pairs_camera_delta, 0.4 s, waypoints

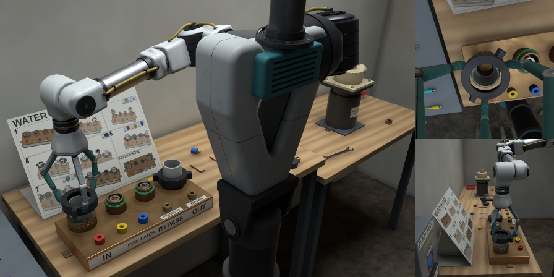R -335 155 1105, -1 88 47, 100 0 3, 84, tips 0 -46 199, 42 25 199, -43 25 199. Base. Camera 787, 1 -88 -47

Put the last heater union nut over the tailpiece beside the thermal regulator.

position x=-1 y=+33 z=+18 rotation rx=+0.1 ry=-0.2 rz=+0.4 grip=-15 thumb thumb_x=+0 thumb_y=+17 thumb_z=-2 index index_x=-22 index_y=-12 index_z=-3 middle middle_x=+23 middle_y=-13 middle_z=-4 | base forward=+0 left=+0 turn_left=+0.0
